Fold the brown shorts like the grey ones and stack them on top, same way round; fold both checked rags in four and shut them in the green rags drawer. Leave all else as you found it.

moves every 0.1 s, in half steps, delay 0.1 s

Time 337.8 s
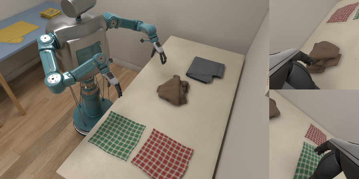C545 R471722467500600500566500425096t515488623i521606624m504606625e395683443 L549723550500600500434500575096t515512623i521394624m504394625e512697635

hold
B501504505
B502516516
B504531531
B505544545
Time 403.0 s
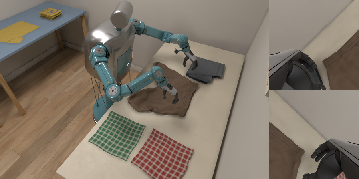C545 R561737457497600502586504448047t515516624i521578625m504578626e475713451 L610737540497600502415496552047t515484624i521422625m504422626e575716617

R556534488498500495500 L537534458497500497500
R552536487 L535536459497500497500
R548540487497500497500 L534538460
R544542485 L534544465499498497500
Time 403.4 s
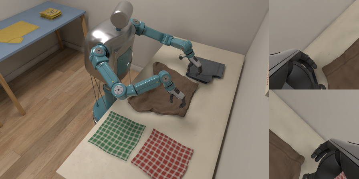C545 R574745454499600501586501448047t515516624i521578625m504578626e484715457 L619745530498600501415498552047t515484624i521422625m504422626e574717607

R542546486 L532546469
R533544486 L528542473499500497500
R522536490 L520534481
R513522495 L510522489
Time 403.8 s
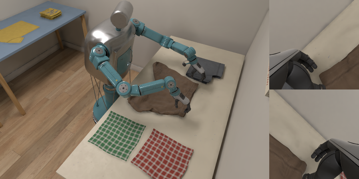C545 R582754451500600500586500448047t515516624i521578625m504578626e489716462 L626754524499600500414499551047t515484624i521422625m504422626e572718600

R505508498 L504510495
hold
hold
hold
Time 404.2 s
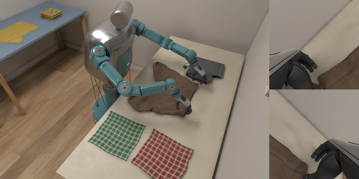C545 R583756451500600500586500448047t515516624i521578625m504578626e489717462 L627756522500600500414500552047t515484624i521422625m504422626e572718599

R500506500 L502506501
R500512500 L502512501
R503520499 L503520499
R503524499 L503524499
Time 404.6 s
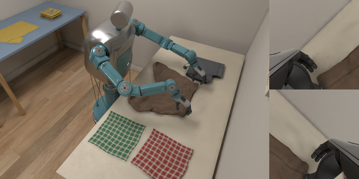C545 R583758451500600500586500448047t515516624i521578625m504578626e489718463 L627758522500600500414500551047t515484624i521422625m504422626e571719599

R501528498 L503528499
R501528498 L503528499
R500528500 L501526498
R500526500 L500526500
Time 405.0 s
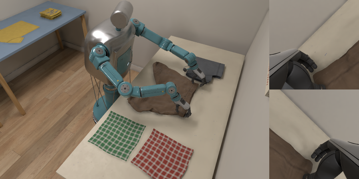C545 R583763450500600500586500448047t515516624i521578625m504578626e489719464 L628763522500600500414500551047t515484624i521422625m504422626e570720598

R500522500 L500522500
R500516500 L500516500
L500508500
hold
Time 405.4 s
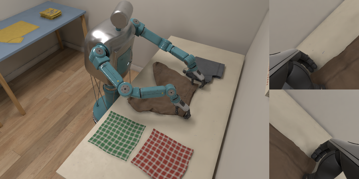C545 R583767450500600500586500448047t515516624i521578625m504578626e489721465 L628767522500600500414500551047t515484624i521422625m504422626e570722598

hold
Rt500503500i500497500m500497500 Lt501497500i500503500m500503500
Rt500505500i500495500m500495500 Lt500495500i500505500m500505500
Rt500505500i500495500m500495500 Li500505500m500505500
Rt500505500i500495500m500494500 Li500505500m500505500
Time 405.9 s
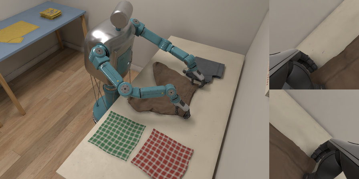C545 R583767451500600500586500448040t515519624i521574625m504574626e489721465 L627767522500600500414500552041t514482624i521426625m504427626e569722598

Rt500504500i500495500m500494500 Lt501495500i500505500m500505500
Rt500504500i500495500m500494500 Li500505500m500505500
Rt500505500i500495500m500494500 Lt501495500i500505500m500506500
Ri500495500m500494500 Lt501495500i500505500m500506500
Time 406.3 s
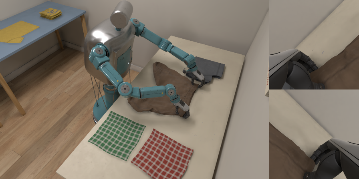C545 R583767451500600500586500448033t515521625i521569626m504568626e489721465 L627767522500600500414499552034t515481624i521431626m504432626e569722598

Rt500506500i500494500m500494500 Lt501494500i500506500m500506500
Rt500506500i500494500m500494500 Li500506500m500506500
Rt500507500i500494500m500494500 Lt500494500i500506500m500506500
Rt501507500i500494500m500494500 Lt500493500i500506500m500506500
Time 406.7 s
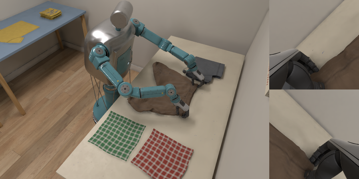C545 R583767451500600500586500448022t515525625i521562626m504561626e489721465 L627767522500600500414500552025t515479625i521438626m504439626e569722598

Rt501508499i500494499m500494499 Lt500497500i500506500m500506500
Rt500508499i500494499m500493499 Li500507499m500506499
Rt500508499i500494500m500493499 Li500507499m500506499
Rt500502499 Li500506499m500506499
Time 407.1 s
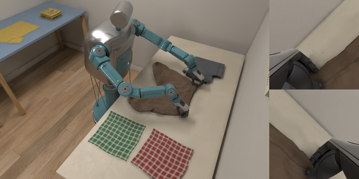C545 R583767451500600500586500448010t515529625i521555625m504555626e489721465 L627767522500600500414500552016t514477625i521446625m504446625e569722597

Ri500495500m501493499 Li500505500m500505500
Ri500494498m501492498 Li500505500m500505500
Rt500509498m501496497 Li500505499m500504500
Rt501521494i499490495m501493495 Lt502483497i499507497m500504498
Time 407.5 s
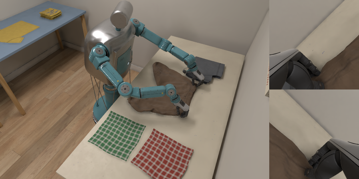C545 R583767450500600500586500448005t516529624i521549625m504549625e489721465 L627767522500600500414500552011t514477625i521451625m504451626e570722597

Rt503531489i498485492m500493495 Lt503471492i498513494m501507495
Rt503532487i498482491m500491495 Lt504462486i498518490m501510493
Li499516492
Rt502530487
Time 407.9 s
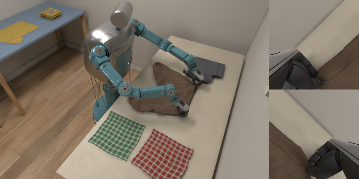C545 R583767451500600500586500448000t516535624i522550625m503546623e489721465 L627767522500600500414500552000t516468624i520455623m505454623e570722598

Rt503530487i497480490m502493497 Lm501509496
Ri497479490 Lt503469487i498517491
Lt503468487i497517490
Rt503531486i497478489m502492496
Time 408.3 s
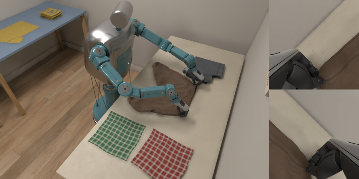C545 R583767451500600500586500448000t516535624i521550625m503545624e489721465 L627767522500600500414500552000t516468624i521456624m503456623e569722598

Rt503532486 Lt503467486
Ri497478489m502492496 Li497518490
L502504501
R500492500m502492496 L501496503
R500480500t503533485 L499482502t503468487
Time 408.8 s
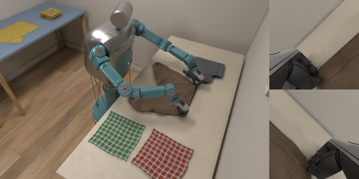C545 R583767451500600500586500448000t516535624i522549625m503545624e489721465 L627767522500600500414500552000t516467624i521455624m503456623e570722598

R497464501i496478488 L495464502
R490452502 L489452504
R483448503499500497500 L484450506
R479450503 L477452507499500497500
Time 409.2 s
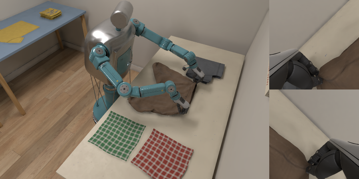C545 R582759451500600499586499448000t516535624i522549625m505545625e488719463 L626759523500600500414500551000t516466624i521454624m503457623e571721599

R473454505499500497500 L471454506497500497500
R469456505497500497500 L468458507497500497500
R466458506497500497500 L468458507497500497500
R467458505497500497500 L466458506497500497500
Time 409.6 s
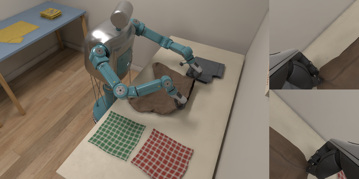C545 R576749452503600498586496448000t516535624i522549625m505546625e483718458 L620749524503600498414503551000t516466624i521454624m503457623e572720604

R466458506497500497500 L466456506499500497500
R466458506499500497500e472486478 L466456506499500497500
R467456505499500497500 L468456507497500497500
R467456505497500497500 L466458506497500497500e508486510
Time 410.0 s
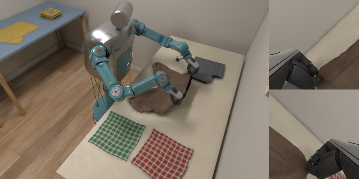C545 R568739453506600496585492448000t516535624i522549625m505546625e476716453 L612739526506600496414507551000t516466624i521454624m503457623e573719607

R466458506497498497500 L466458506499500497500
R466458506499498497500 L466456506499500497500
R466456506499500497500 L468456507497500497500
R466456506497500497500 L468456507497500497500
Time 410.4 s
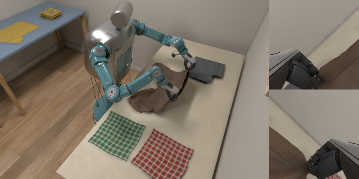C545 R561730455509599494585489449000t516535624i522549625m505546625e471713450 L605730527509599494415511551000t516466624i521454624m503457623e574717608

R469456505497500497500 L466456506497500497500
R467456505498500495500 L465456504497500497500
R466456506498500495500 L467458505498500495500
R466458506497500497500 L466456506
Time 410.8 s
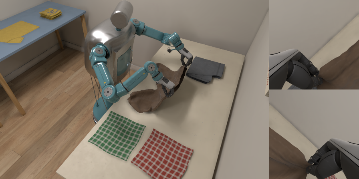C545 R554720456513599492585485449000t516535624i522549625m505546625e467711447 L598720528512599492415515551000t516466624i521454624m503457623e575714607

R467456505497500497500 L466456506497500497500
R467456505497500497500 L467456505498500495500
R466456506498500495500 L467456505498500495500e508468497
R466456506498500495500 L467456505498502495500e512456503
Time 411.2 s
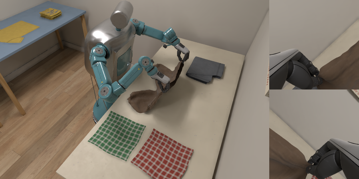C545 R547711457517598490584481450000t516535624i522549625m505546625e463707445 L591711529516598491416519550000t516466624i521454624m503457623e576709605

R466456506495500496500 L468456507495500496500e512452503
R467458505495500496500e483476490 L468456507495500496500e510452502
R467456505498500495500 L468456507498500495500e507450499
R467458505498500495500 L467456505498500495500e505450498
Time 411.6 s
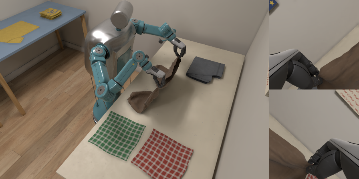C545 R541703458520597488583477450000t516535624i522549625m505546625e461704443 L585703531519597488417523550000t516466624i521454624m503457623e578702606

R473466505497500497500 L473466505e504458500
R481476502 L483476503498500499500e502468501
R490486502 L490486502
L496494500
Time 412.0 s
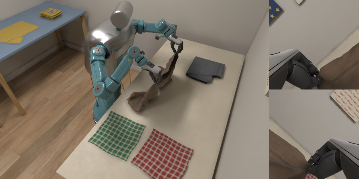C545 R536696459522597487583474450000t516535624i522549625m505546625e458700442 L580696531522597487417525550000t516466624i521454624m503457623e579693606

hold
hold
hold
hold
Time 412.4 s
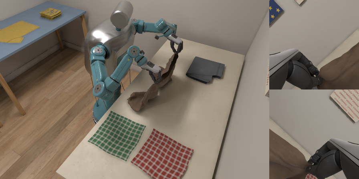C545 R536696459522597487583474450000t516535624i522549625m505546625e458700442 L579696531522597487417525550000t516466624i521454624m503457623e579692606

hold
R500498500
hold
hold
hold
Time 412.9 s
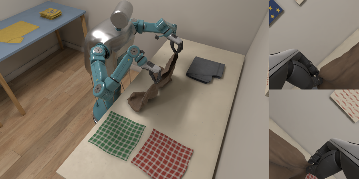C545 R536696459522597487583474450000t516535624i522549625m505546625e458700442 L579696531521597487417525550000t516466624i521454624m503457623e579692606

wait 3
R500494500 L500494500
R497482501499500497500e504494506 L499480502501500498500e493500492
R497464501e504482511 L497464503e485494489
R495450502e505470513 L497452503e481482489
R497444501e509462515 L497444501498500499500e482474487
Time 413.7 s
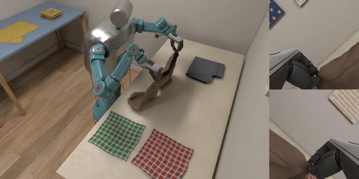C545 R535692459523596486583473450000t516535624i522549625m505546625e459698443 L579692532522597487417526550000t516466624i521454624m503457623e577691604

R500452500e505464513 L500450500e482474492
R500456500e501464512 L501456498e483472494
R500460500e499466511 L500462500e484472497
R500460500e499466511 L500462500e484474497
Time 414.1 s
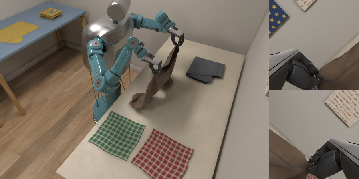C545 R535680459523596486583473450000t516535624i522549625m505546625e460688447 L579680532522596486417526550000t516466624i521454624m503457623e573684602

R503462499e499468511 L503462499e483474494
R503464499e500470513 L503462499e484476492
R501470498e499474513 L503470499e481482493
R501484498e497486512 L501484498502500501500e484492497
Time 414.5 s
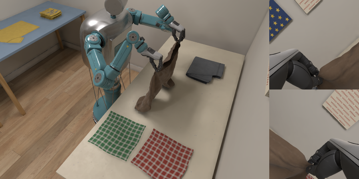C545 R535672459523596486583473450000t516535624i522549625m505546625e460682449 L579672532522596486417526550000t516466624i521454624m503457623e569679601

Re501498507 L500496500
hold
R502500501
R500496500500500500500 L500496500
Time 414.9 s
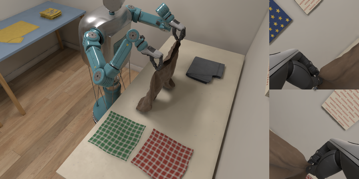C545 R536671458523596486583474450000t516535624i522549625m505546625e460682450 L580671531522597487417525550000t516466624i521454624m503457623e568679601

hold
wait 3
R499498502
hold
hold
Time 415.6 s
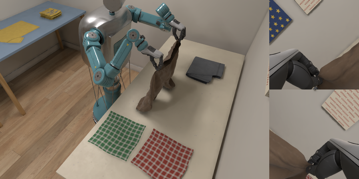C545 R536671459523596486583474450000t516535624i522549625m505546625e460682450 L579671531522597487417526550000t516466624i521454624m503457623e568679601

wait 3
R503490499498500499500 L503490499499500497500
R504480495497500497500e496480494 L505480498497500497500e506478507
R507468494496500494500e493468492 L509468495496500494500e510462511
R510460493495500491500e498470495 L511458496495500491500e509454513
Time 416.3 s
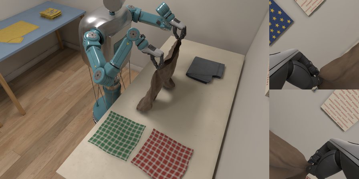C545 R536668458524596485582472451000t516535624i522549625m505546625e460680450 L580668531524596486418528550000t516466624i521454624m503457623e569678601

R510456492495500491500 L511454494495500491500e509452513
R510456492495500491500 L511456494494500493500e509452515
R510456492495500491500 L511456494493500492500e506456516
R510454492493500490500 L511454494493500490500e502462510
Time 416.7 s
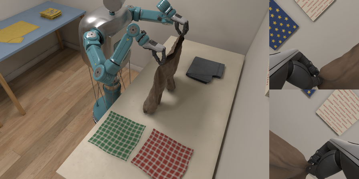C545 R539659456530594482580465452000t516535624i522549625m505546625e461675449 L583659529530594482419534548000t516466624i521454624m503457623e570668604

R510454492493500490500 L511456494495500491500
R512458492495500491500 L511458494495500491500
R512458492495500491500 L512456492493500490500
R510458493495500491500 L511456494493500490500
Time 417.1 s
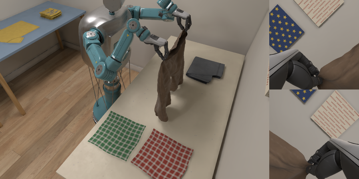C545 R542650454536591479578458453000t516536624i522549625m505546625e463670450 L586650528536591479422542547000t516466624i521454624m503457623e571661604

R507464494494500493500 L508464497495500491500
R506474496495500496500 L506474496
R503486497 L503486497499500497500
hold
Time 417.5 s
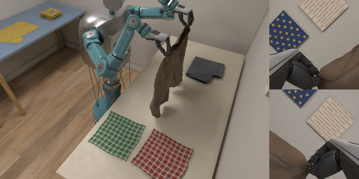C545 R544643453539589476576454455000t516536624i522549625m505546625e466667451 L588643527540588476424547545000t516466624i521454624m503457623e570657603

hold
hold
hold
hold
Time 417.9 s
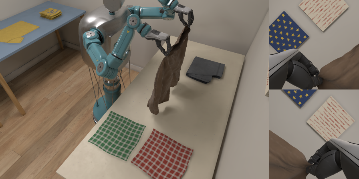C545 R544643453540589476576454455000t516536624i522549625m505546625e466667451 L588643527540588476424547545000t516466624i521454624m503457623e570657603

hold
hold
hold
hold
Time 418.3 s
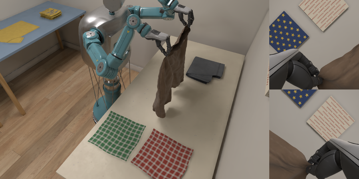C545 R544643453540589476576454455000t516536624i522549625m505546625e466667451 L588643527540588476424547545000t516466624i521454624m503457623e570657603

hold
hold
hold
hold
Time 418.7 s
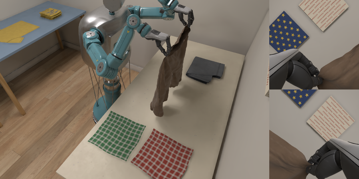C545 R544643453540589476576454455000t516536624i522549625m505546625e466667451 L588643527540588476424547545000t516466624i521454624m503457623e570657603

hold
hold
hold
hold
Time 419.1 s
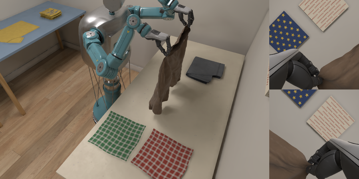C545 R544643453540589476576454455000t516536624i522549625m505546625e466667451 L588643527540588476424547545000t516466624i521454624m503457623e570657603

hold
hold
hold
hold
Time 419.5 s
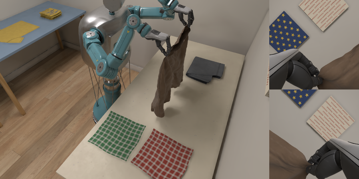C545 R544643453540589476576454455000t516536624i522549625m505546625e466667451 L588643527540588476424547545000t516466624i521454624m503457623e570657603

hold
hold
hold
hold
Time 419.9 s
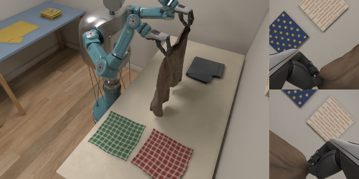C545 R544643453540589476576454455000t516536624i522549625m505546625e466667451 L588643527540588476424547545000t516466624i521454624m503457623e570657603

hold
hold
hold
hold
